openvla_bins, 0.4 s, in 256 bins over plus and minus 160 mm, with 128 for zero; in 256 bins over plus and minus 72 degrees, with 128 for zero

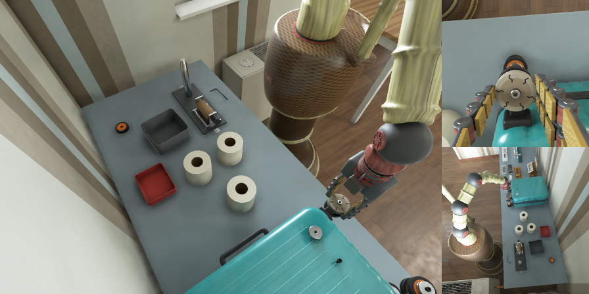R 321 146 659, 2 56 83, 52 70 -49, 53. Base. Camera 828, -2 -56 -83

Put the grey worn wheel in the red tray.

128 123 119 128 128 128 83 128 128 128
